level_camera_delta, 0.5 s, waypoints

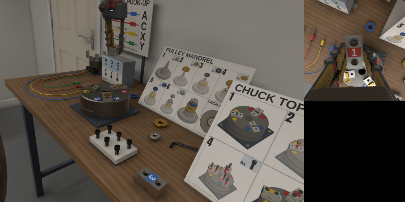R -141 159 901, 5 99 14, 95 0 -32, 35. Camera 408, 5 41 91, 99 -11 0

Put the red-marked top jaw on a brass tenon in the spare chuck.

R528582418500544500465
